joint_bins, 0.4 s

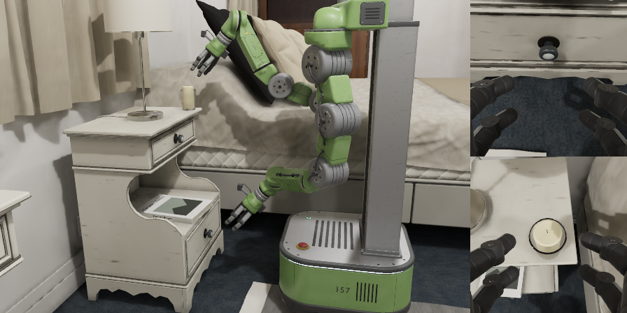R joints 0 9 88 54 123 144 -147, 610 -204 842, 66 -1 -76, -2 -100 0, 62, tips 18 -39 147, 18 39 147, -18 39 147, -18 -39 147. L joints -49 -21 20 77 123 61 -40, 426 0 271, 68 0 -73, -1 -100 0, 65, tips 19 40 146, 18 -40 146, -18 -40 147, -18 40 147. Torso joints 303. Camera 31 1533 968, 23 -94 -26, -97 -24 -2

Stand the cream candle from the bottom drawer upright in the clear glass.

127 77 146 193 94 168 94 125 128 128 128 128 128 128 128 128 128 128 128 128 128 122 140 120 128 127 129 131 128 128 128 128 128 128 128 128 128 128 128 128 127
